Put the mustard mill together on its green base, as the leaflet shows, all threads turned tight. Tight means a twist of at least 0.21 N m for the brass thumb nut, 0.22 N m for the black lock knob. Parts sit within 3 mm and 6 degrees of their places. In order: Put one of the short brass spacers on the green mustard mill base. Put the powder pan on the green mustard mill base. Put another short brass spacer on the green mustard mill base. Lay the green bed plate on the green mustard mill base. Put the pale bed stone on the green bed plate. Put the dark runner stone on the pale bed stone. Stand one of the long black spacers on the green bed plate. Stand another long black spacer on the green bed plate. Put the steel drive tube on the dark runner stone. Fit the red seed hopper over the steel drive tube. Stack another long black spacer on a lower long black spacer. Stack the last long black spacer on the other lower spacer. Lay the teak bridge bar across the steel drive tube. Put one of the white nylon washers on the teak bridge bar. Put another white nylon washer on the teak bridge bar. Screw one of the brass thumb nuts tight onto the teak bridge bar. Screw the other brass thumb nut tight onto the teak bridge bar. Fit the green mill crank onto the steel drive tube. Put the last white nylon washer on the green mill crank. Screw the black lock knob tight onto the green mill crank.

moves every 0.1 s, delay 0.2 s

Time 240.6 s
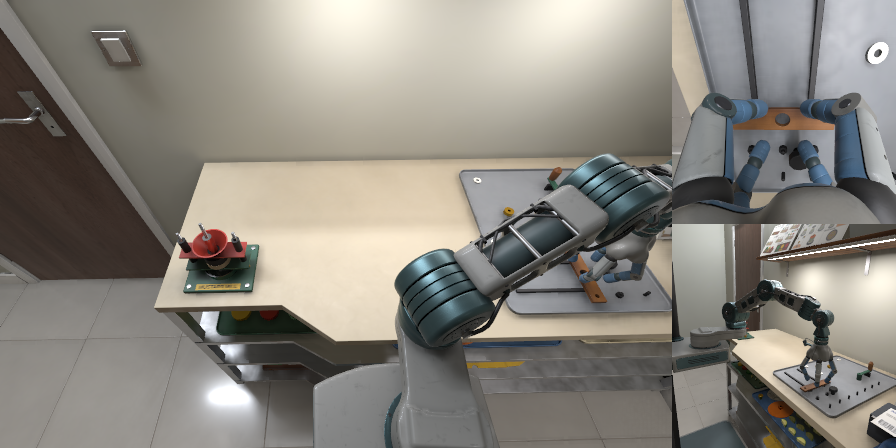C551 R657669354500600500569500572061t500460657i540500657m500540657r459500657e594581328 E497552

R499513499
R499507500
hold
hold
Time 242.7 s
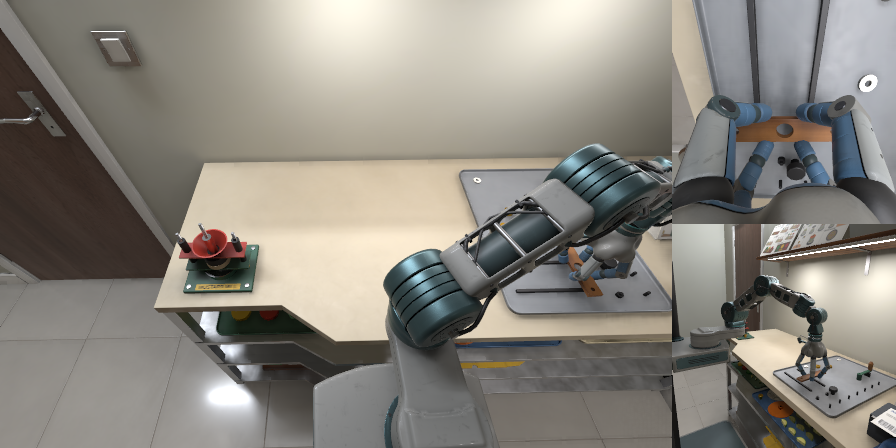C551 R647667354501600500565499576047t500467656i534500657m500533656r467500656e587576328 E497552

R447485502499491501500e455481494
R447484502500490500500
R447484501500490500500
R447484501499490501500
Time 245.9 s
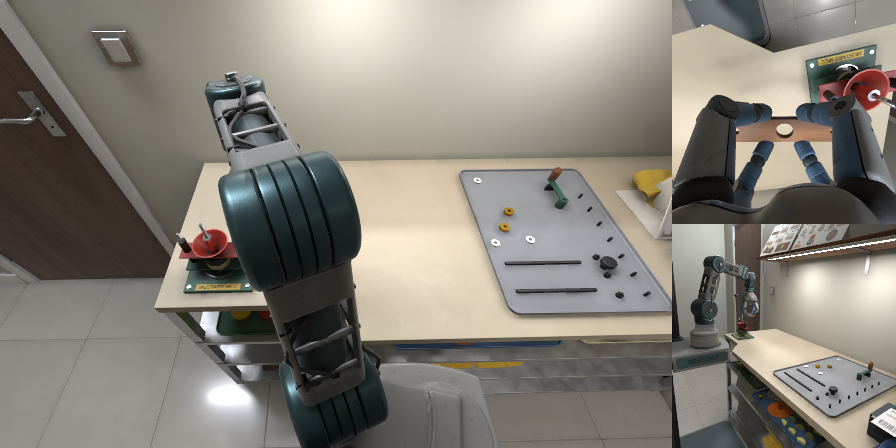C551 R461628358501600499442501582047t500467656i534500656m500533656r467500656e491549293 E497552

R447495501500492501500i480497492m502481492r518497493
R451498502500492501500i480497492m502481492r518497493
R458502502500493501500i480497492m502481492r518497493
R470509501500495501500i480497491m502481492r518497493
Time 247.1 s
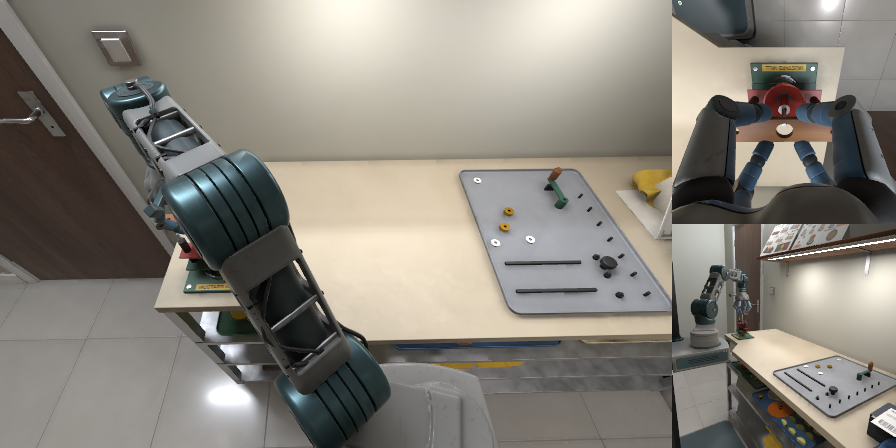C551 R426630359500600500428500569047t500467656i533500656m500533656r467500656e473559305 E497552

R500513500501499500500i480497492m502481492r518496493
R500514500i480497491m502481492r518496493
R500514500i480496491m502481492r518496493
R500513500i480496492m502481492r518496494
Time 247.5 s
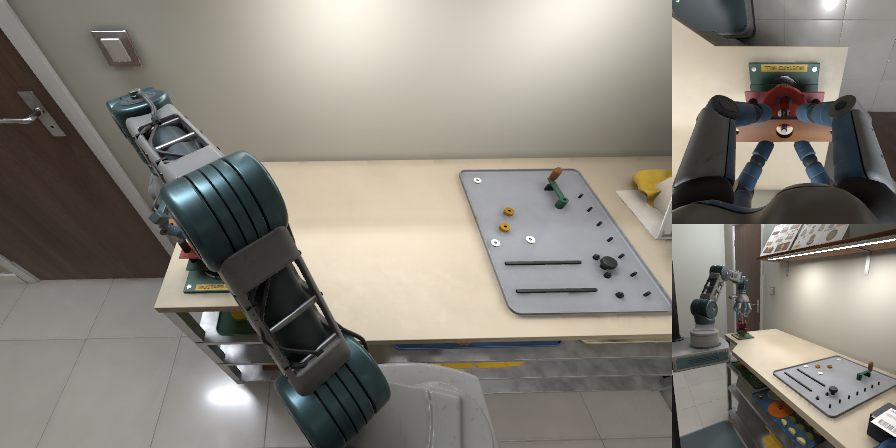C551 R426634359500600500427500568047t500467656i533500656m500533656r467500656e473560305 E497552

R500510500i480496492m502481492r518496493
R500507500i480496492m502481492r518496493
R501506500i480496492m502482492r518496493
R501506500i480496492m502482492r518496493
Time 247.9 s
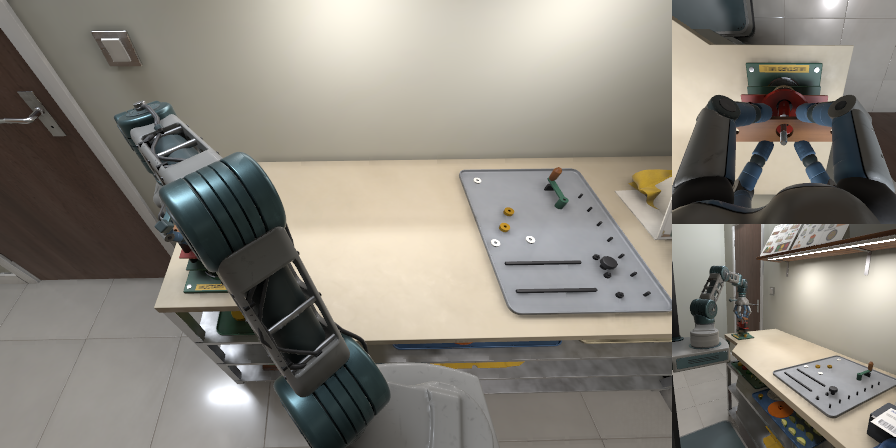C551 R426640359500600500427500568047t500467656i533500656m500533656r467500657e472560305 E497552

R500505500i480496492m502481492r518496493
Ri480496492m502481492r518496493
Ri480496491m502481492r518496493
Ri479496492m502482492r518496493
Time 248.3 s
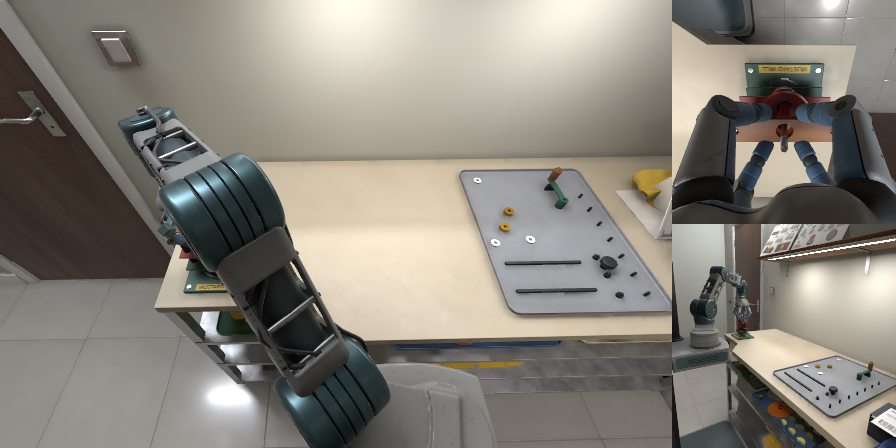C551 R426642359500600500427500568047t500467656i533500656m500533656r467500657e472561305 E497552

R500500500i479496492m502482492r518496493
R500505500i480496492m502482492r518496493
R500510500i479496491m502482492r518496493
R500511500i479496492m502482493r518496494e497504500
R500508500t500509497i484497494m501486495r513497495e497504499
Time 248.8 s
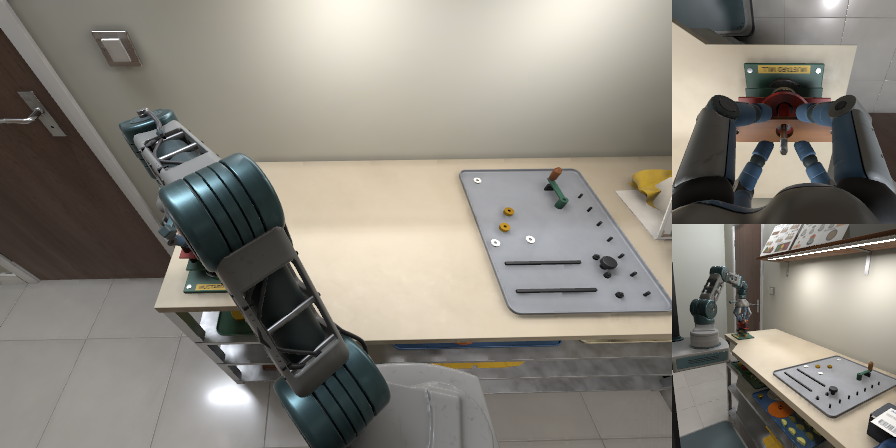C551 R426643359500600500427500568047t500467656i533500656m500533656r467500657e471561305 E497552

R501507500t500503499i495499498m500495498r505499498
Rt500499500i501500500m500501500r499500500
Rt500497500i503500500m500503500r497500500
Rt500495500i505500500m500505500r495500500
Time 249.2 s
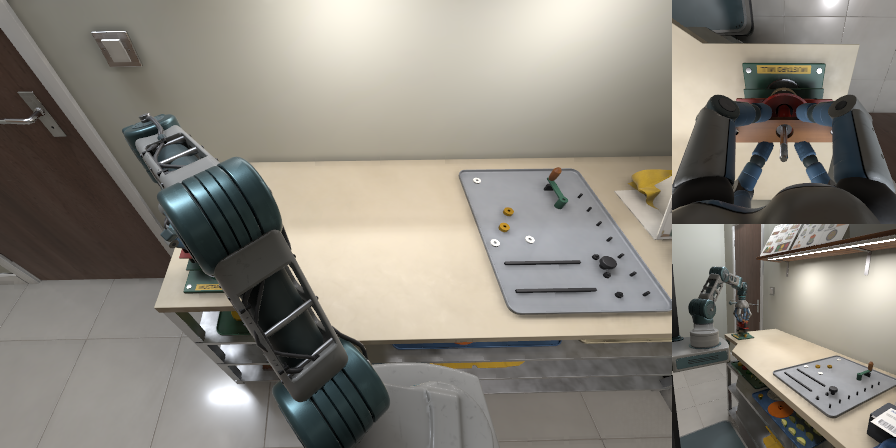C551 R426645359500600501427499568049t500466656i534500656m500534656r466500656e470562305 E497552

Rt500491501i509500501m500509501r491500501
Rr492500501
Ri505500501
Rr498500500
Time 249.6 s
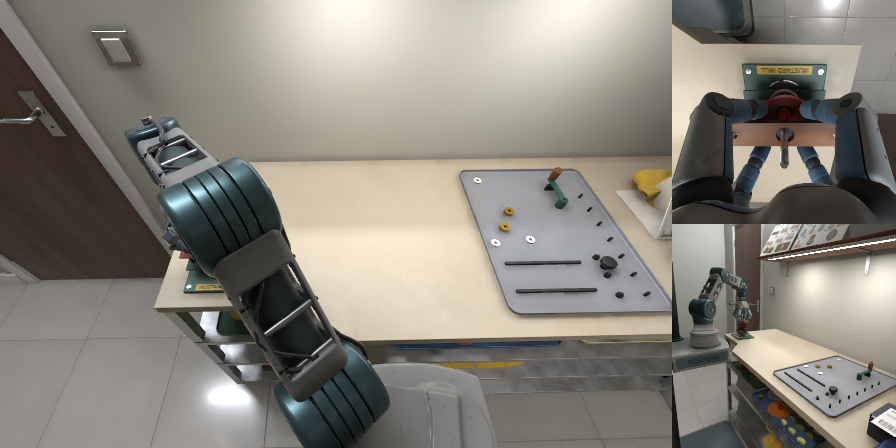C551 R426646359500600500427500568064t500458657i541500657m500541657r459500657e470562305 E497552

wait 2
R500495500
R499492500t500505500i495500500m500495500r506500500
R500494500t500511500i489500500m500489500r512500500
R500498500499500500500t500511500i489500500m500489500r512500500
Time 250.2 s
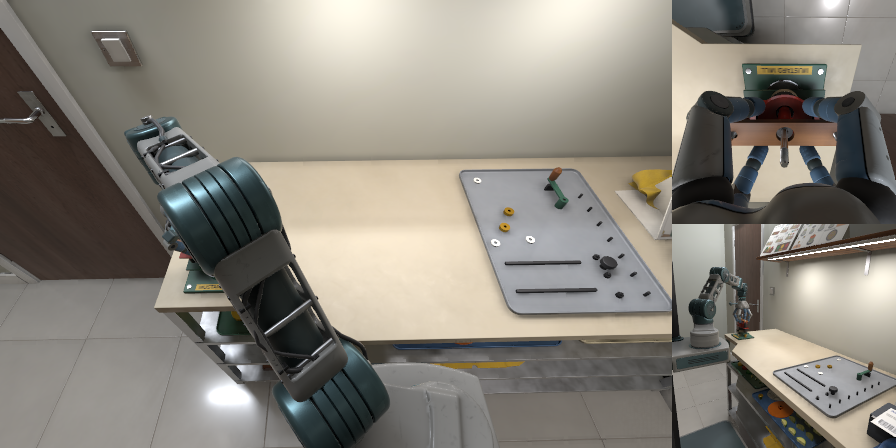C551 R426646359500600501427500568070t500456657i544500657m500544657r456500657e471562305 E497552

Rt500511500i489500500m500489500r511500500
Rt500502499i496500498m500496498r505500498
Rt500507497i488500495m500488495r513500495
Rt500512494i480500491m500479491r522500490
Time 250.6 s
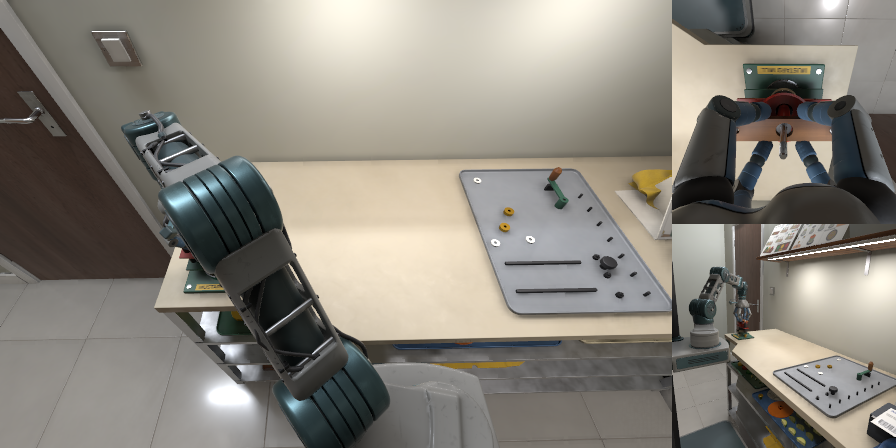C551 R426644359500600500427500568051t500466658i535500658m500535658r465500658e471562305 E497552

Rt500513495i480500492
hold
hold
R500499500
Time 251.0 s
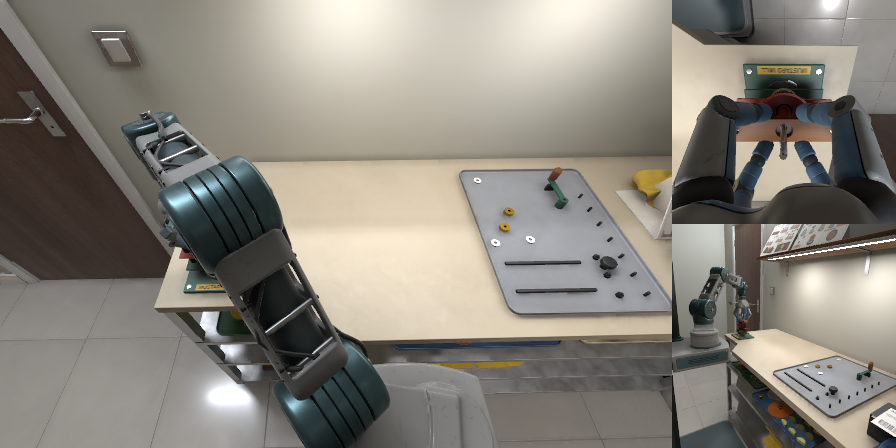C551 R426644359500600500427500568048t500467656i533500656m500534657r467500657e471562305 E497552

R501498500
R501498500
hold
R501501500
R500503500
R500504500
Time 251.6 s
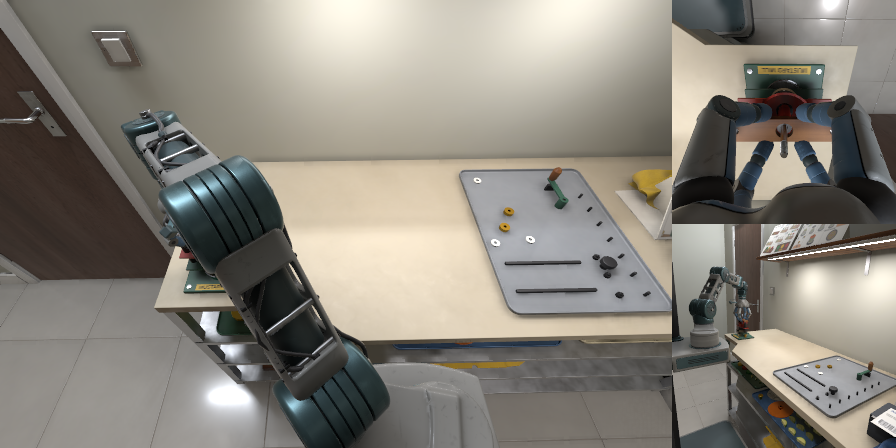C551 R426644359500600500427500568048t500467656i533500656m500534657r467500657e471562305 E497552

R500504500
R500503500
R500503500
hold
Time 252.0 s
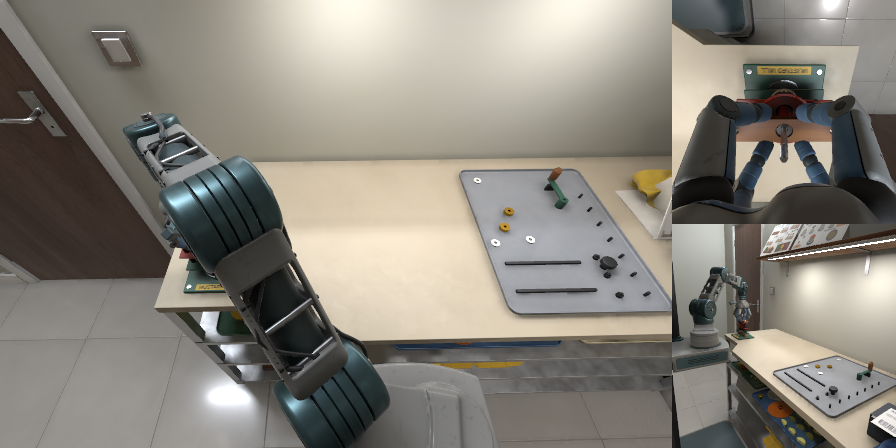C551 R426645359500600500427500568048t500467656i533500656m500534657r467500657e471562306 E497552

hold
hold
Rt500506498i490500496m500490496r511500496
Rt500501500i501500500m500501500r500500501
Rt500498500i502500500m500502500r498500500
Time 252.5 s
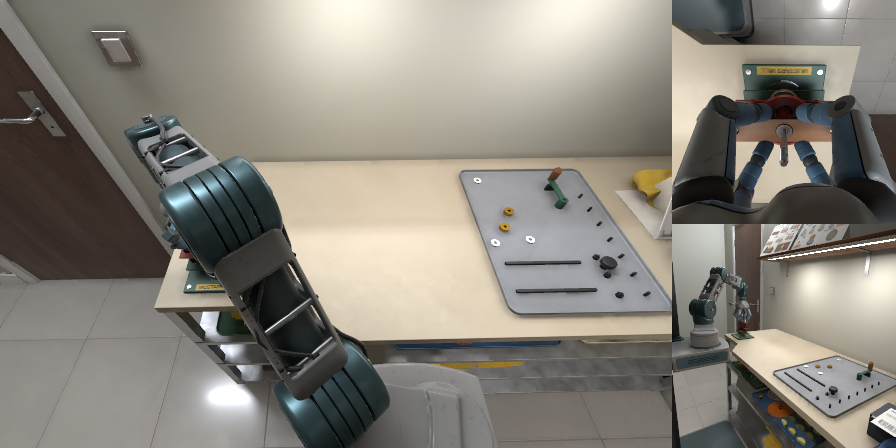C551 R426646359500600500427500568048t500467656i534500657m500534657r467500657e471562306 E497552

Rt500496500i504500500m500504500r496500500
Rt500491500i508500500m500508500r491500499
Rt500490500i509500500m500509500r490500499
Rt500494500m500506500r494500500
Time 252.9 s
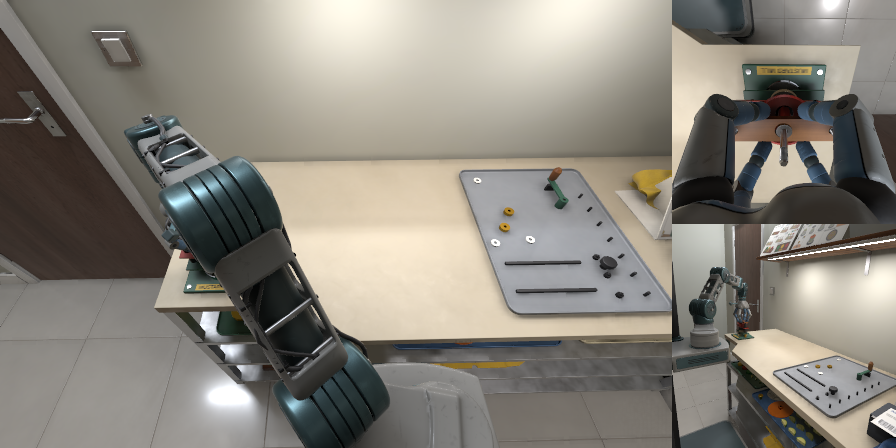C551 R426646359500600500427500568056t500463657i537500657m500537657r463500657e471562306 E497552

Rt500498501i503500501
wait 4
Rt500498500i504500501m500502501r496500501
Rt500486503i518500502m500514504r480500503
Rt500472503i553500496m500530504r450500498
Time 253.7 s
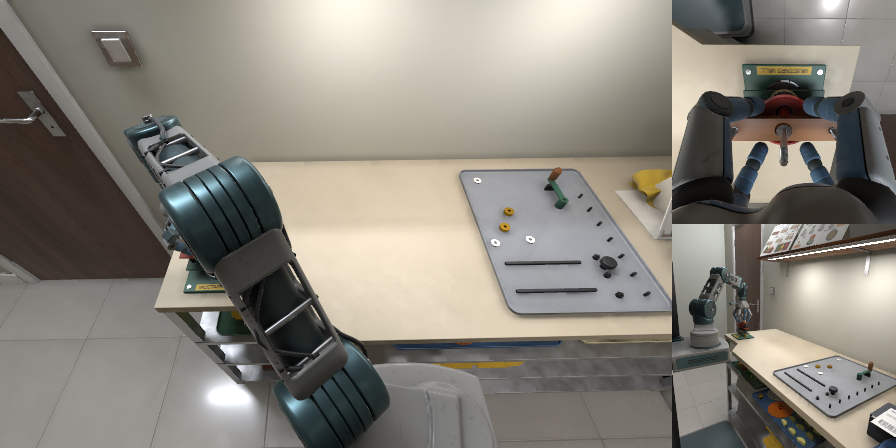C551 R426646359500600500427500568071t500455658i545500658m500545657r455500657e471562306 E497552

Rt500463500i569500483m500541500r435500486
Rt500468497i552500483m500534497r450500484
Rt500480497i530500484m500522496r466500481
Rt500491498i514500490
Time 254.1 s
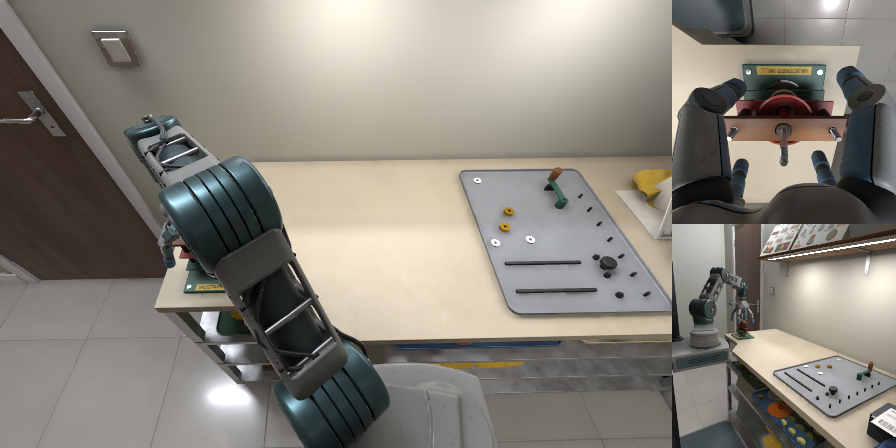C551 R426646359500600500427500568139t500421660i603500652m500579661r400500654e471562306 E497552

Ri508500493r491500493
Rr496500497
R501494500t500512500m500488500
R501484500t500512500m500488500
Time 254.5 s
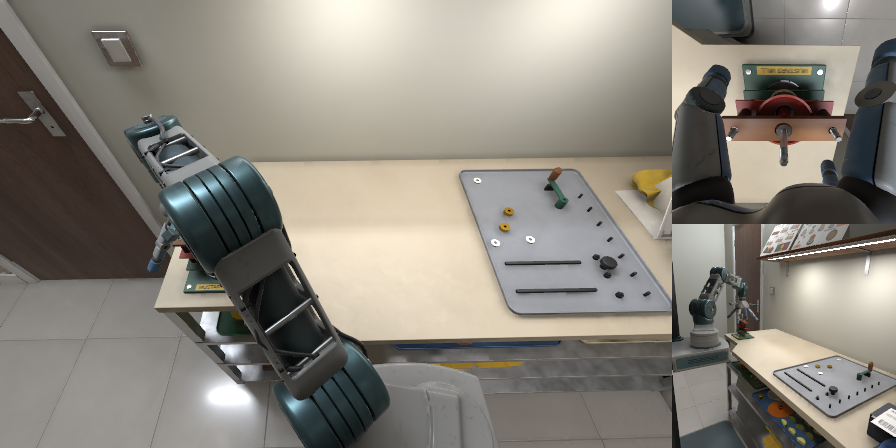C551 R426646359500600500427500568160t500407658i623500639m500593658r377500639e471562306 E497552

R500473500t500510499m500489499
R500466500t500510499m500490499
R503469501t500511500m500489500
R507480501t500512500m500488500
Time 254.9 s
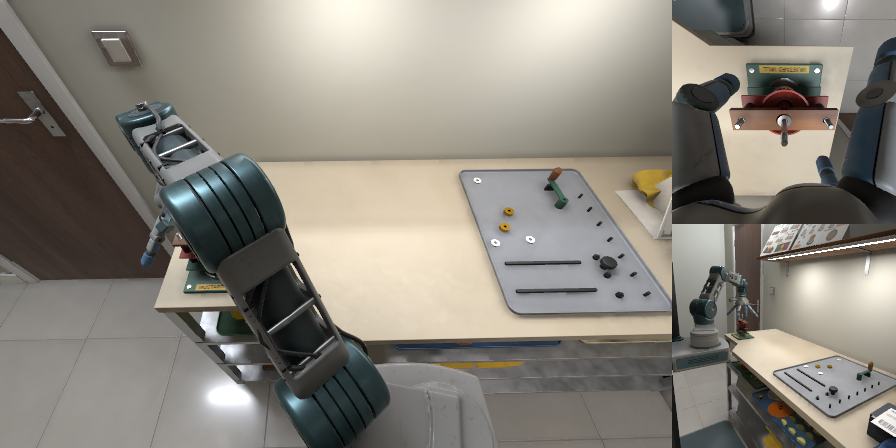C551 R426637359500600500427500568142t500420657i624500638m500581658r376500638e472561305 E497552

R516493502t500512500m500488500
R529502503500501500500t500512500m500489500
R540507504500502500500t500512500m500488500
R548509505500502500500t500512500m500488500e520491490
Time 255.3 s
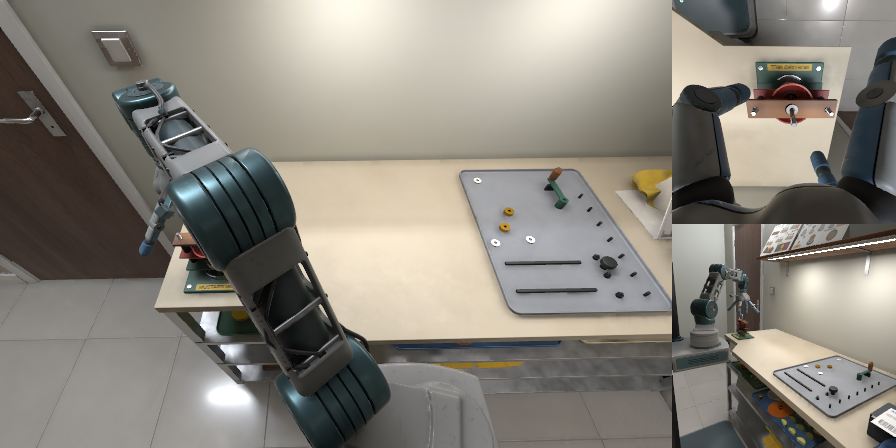C551 R431631360500600500427500568112t500436657i624500638m500566658r376500638e475558304 E497552

R552510506500502500500t500512500m500488500
R553510505500503499500t500512500m500488500
R553510506500503499500t500512500m500488500
R552511506500503499500t500512500m500488500
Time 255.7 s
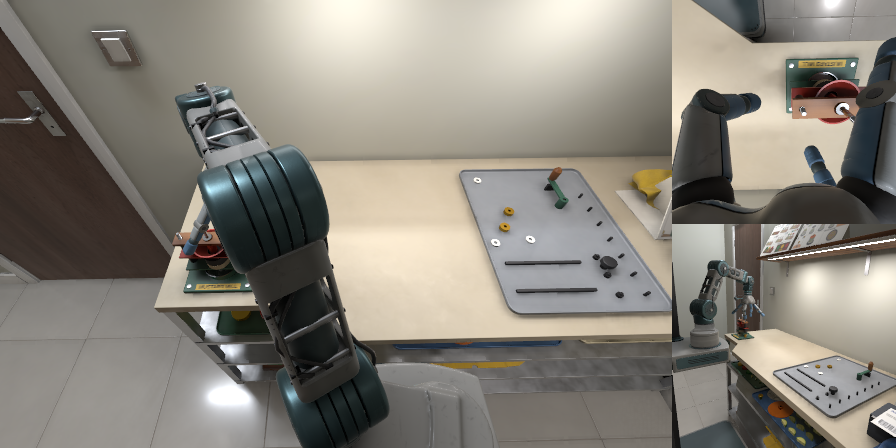C551 R452635362499600500429499571082t500451658i624500638m500552658r376500638e484554300 E497552

R553510506500503499500t500512500m500487500
R553510506500503500500t500512500m500487500
R553510505500503500500t500505500m500487500
R553511505500503499500t500505500m500494500
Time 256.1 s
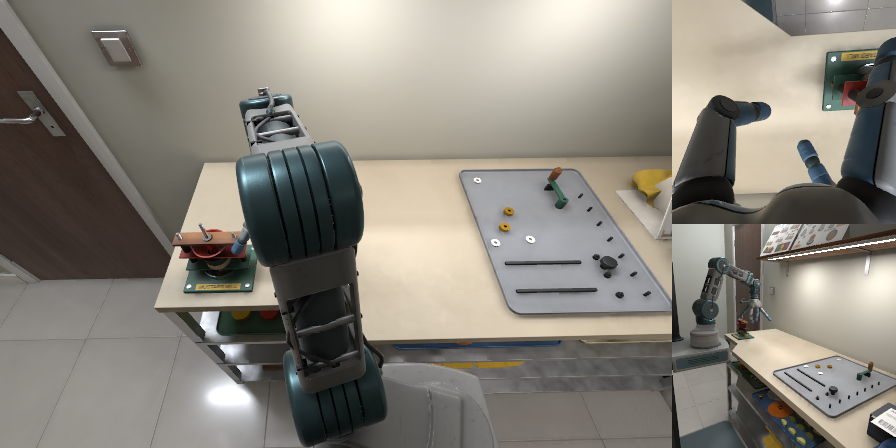C551 R475639365500600500432500574052t500467658i624500638m500538658r376500638e492551299 E497552

R552510506500503499500t500504500m500494500
R552511506500503499500t500505499i499500501m500494498
R553511506500503499500t500501499i499500500m500498499e514502510
R553510506500503500500t500500501i500500499m500499500e515503512
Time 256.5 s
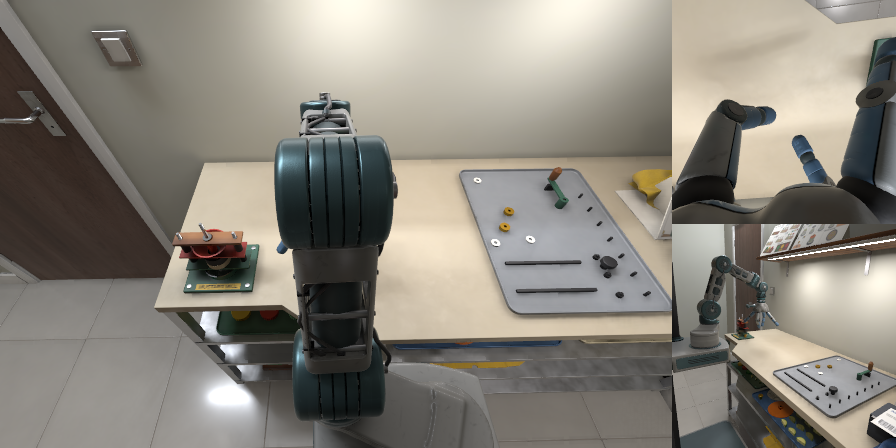C551 R497644367500600500436499576035t500474658i624500638m500528658r376500638e499549301 E497552

R553510505500504500500t500499501i501500499
R553510506500504499500
R553511505500503499500
R552511505500503499500
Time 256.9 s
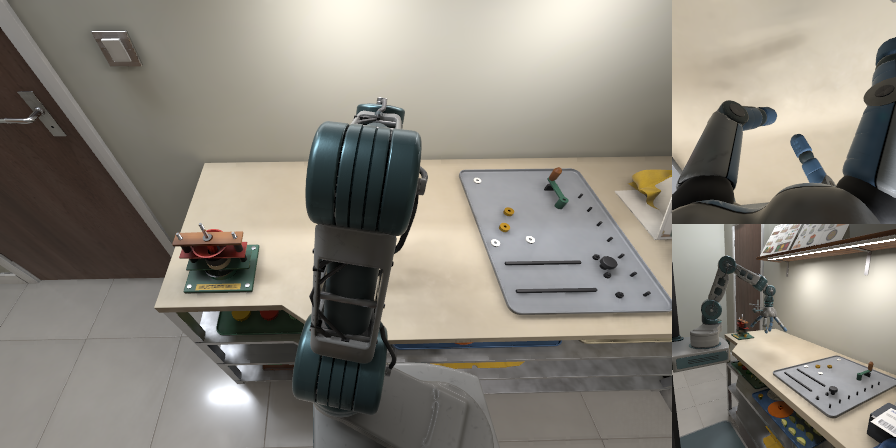C551 R520649370499600500439499580033t500474658i624500638m500526657r376500638e506550306 E497552

R553510506500503500500
R553510506500503500500
R552511505500503499500
R552511506500503499500
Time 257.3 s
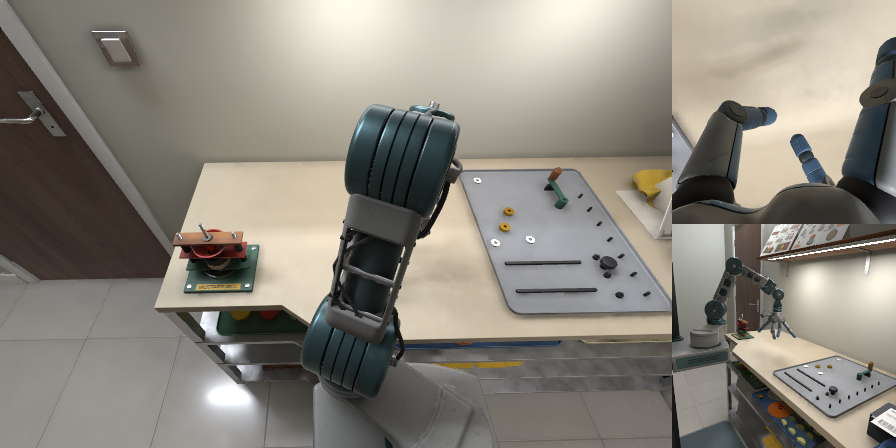C551 R543653372499600500443500582032t500474658i625500638m500526657r376500638e516552314 E497552

R552511506500503500500e529513518
R553511506501503500500
R552510505501503499500
R553510505500503499500
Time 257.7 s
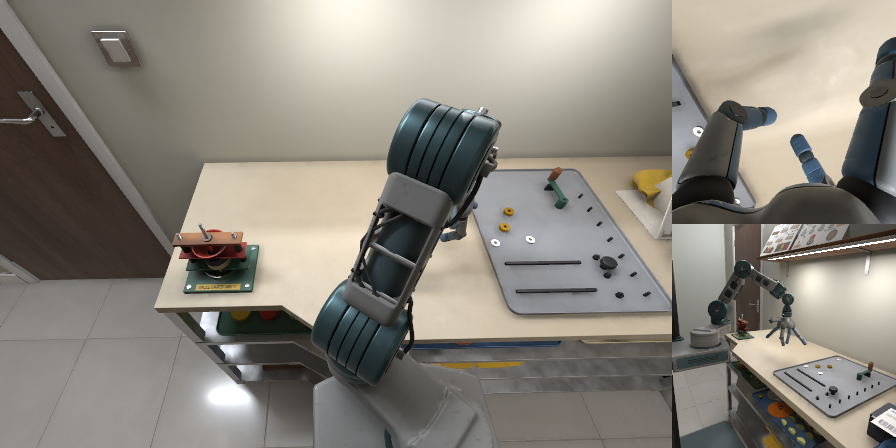C551 R566658375499600499446500584032t500474658i625500638m500526657r376500638e529556323 E497552

R553511506500503499500
R552511506501503500500
R551510505501503500500
R549510505
